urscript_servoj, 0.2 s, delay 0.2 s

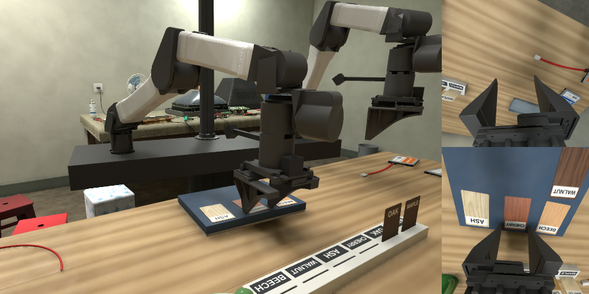R joints 25 65 38 78 90 19, 479 -91 32, -1 0 -100, -10 99 0, 55. L joints 3 29 78 75 90 38, 418 255 136, -2 -1 -100, -58 81 1, 75. Camera 907 -347 254, -90 38 -22, 39 92 0
servoj([0.4321, 1.1350, 0.6589, 1.3552, 1.5690, 0.3282]) # right
rq_move(70) # right
servoj([0.0470, 0.5031, 1.3541, 1.3041, 1.5648, 0.6659]) # left
rq_move(0) # left

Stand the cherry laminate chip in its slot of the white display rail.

servoj([0.4318, 1.1282, 0.6719, 1.3474, 1.5692, 0.3281]) # right
rq_move(140) # right
